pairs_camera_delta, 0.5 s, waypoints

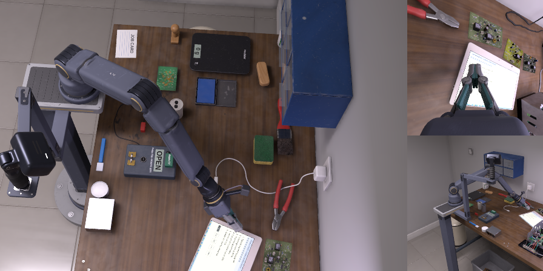R 103 279 1662, 51 72 48, -3 57 -82, 0. Camera 1680, 3 -44 -90

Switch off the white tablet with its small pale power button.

position x=+4 y=+5 z=+30 grip=+1
